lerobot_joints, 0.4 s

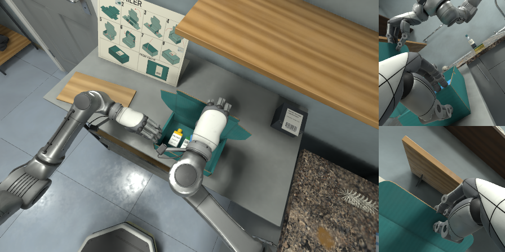R joints 68 42 -72 101 -14 -71 95, 795 -79 278, 79 0 -61, 61 0 79, 0, tips 17 40 133, 29 54 134, 7 56 134, -11 57 131. L joints 37 18 -2 81 94 -83 -61, 679 83 71, 5 -65 -76, -5 76 -65, 35, tips 14 -25 134, 25 -76 136, 7 -76 135, -11 -77 131. Torso joints 769. Base. Camera 502 -82 738, 40 8 -91, 45 -89 12
{"right_j1.pos": 68.0, "right_j2.pos": 42.2, "right_j3.pos": -72.0, "right_j4.pos": 100.8, "right_j5.pos": -13.8, "right_j6.pos": -71.2, "right_j7.pos": 95.1, "right_grip.pos": 0, "right_thumb_x.pos": 16.9, "right_thumb_y.pos": 40.2, "right_thumb_z.pos": 133.3, "right_index_x.pos": 29.3, "right_index_y.pos": 54.3, "right_index_z.pos": 134.2, "right_middle_x.pos": 6.6, "right_middle_y.pos": 55.8, "right_middle_z.pos": 133.8, "right_ring_x.pos": -10.9, "right_ring_y.pos": 57.5, "right_ring_z.pos": 131.4, "left_j1.pos": 37.3, "left_j2.pos": 18.4, "left_j3.pos": -1.5, "left_j4.pos": 81.3, "left_j5.pos": 93.6, "left_j6.pos": -82.8, "left_j7.pos": -60.8, "left_grip.pos": 33, "left_thumb_x.pos": 14.4, "left_thumb_y.pos": -25.3, "left_thumb_z.pos": 133.9, "left_index_x.pos": 25.2, "left_index_y.pos": -76.0, "left_index_z.pos": 135.6, "left_middle_x.pos": 6.8, "left_middle_y.pos": -76.2, "left_middle_z.pos": 135.5, "left_ring_x.pos": -11.5, "left_ring_y.pos": -76.9, "left_ring_z.pos": 131.3, "t1.pos": 769.4, "forward.pos": 0.0, "left.pos": 0.0, "turn_left.pos": 0.0}

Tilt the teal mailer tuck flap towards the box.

{"right_j1.pos": 61.2, "right_j2.pos": 40.2, "right_j3.pos": -75.2, "right_j4.pos": 95.2, "right_j5.pos": -41.3, "right_j6.pos": -72.0, "right_j7.pos": 108.0, "right_grip.pos": 0, "right_thumb_x.pos": 20.9, "right_thumb_y.pos": 72.2, "right_thumb_z.pos": 118.3, "right_index_x.pos": 21.3, "right_index_y.pos": 38.3, "right_index_z.pos": 126.2, "right_middle_x.pos": 5.9, "right_middle_y.pos": 48.2, "right_middle_z.pos": 129.9, "right_ring_x.pos": -10.7, "right_ring_y.pos": 51.7, "right_ring_z.pos": 129.4, "left_j1.pos": 37.3, "left_j2.pos": 18.3, "left_j3.pos": -1.9, "left_j4.pos": 80.4, "left_j5.pos": 93.2, "left_j6.pos": -82.9, "left_j7.pos": -61.4, "left_grip.pos": 30, "left_thumb_x.pos": 14.2, "left_thumb_y.pos": -25.2, "left_thumb_z.pos": 133.9, "left_index_x.pos": 25.0, "left_index_y.pos": -71.8, "left_index_z.pos": 134.9, "left_middle_x.pos": 6.8, "left_middle_y.pos": -72.7, "left_middle_z.pos": 134.8, "left_ring_x.pos": -11.5, "left_ring_y.pos": -77.3, "left_ring_z.pos": 131.3, "t1.pos": 771.2, "forward.pos": 0.1, "left.pos": 0.1, "turn_left.pos": 0.0}
